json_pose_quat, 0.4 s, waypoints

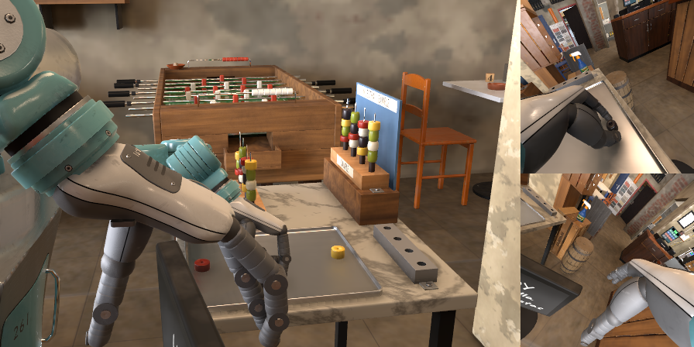R 431 -369 231, 0 0 -100, 100 0 0, 96, tips 15 -12 123, 21 106 124, 4 106 125. L 532 50 26, 2 -38 -93, -100 -6 0, 13, tips 15 -26 125, 15 -64 126, 6 -44 74. Base. Camera 457 -692 447, 9 95 -31, 100 -9 -1
{"right": {"position": [0.431, -0.369, 0.231], "rotation": [0.000, 0.707, 0.707, 0.000], "gripper": 0.096, "thumb": [0.015, -0.012, 0.123], "index": [0.021, 0.106, 0.124], "middle": [0.004, 0.106, 0.125]}, "left": {"position": [0.532, 0.050, 0.026], "rotation": [0.133, 0.715, -0.672, 0.139], "gripper": 0.013, "thumb": [0.015, -0.026, 0.125], "index": [0.015, -0.064, 0.126], "middle": [0.006, -0.044, 0.074]}, "base": [0.000, 0.000, 0.000]}

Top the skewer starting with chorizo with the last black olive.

{"left": {"position": [0.532, 0.051, 0.024], "rotation": [0.132, 0.715, -0.672, 0.140], "gripper": 0.000, "thumb": [0.015, -0.033, 0.125], "index": [0.016, -0.057, 0.126]}}
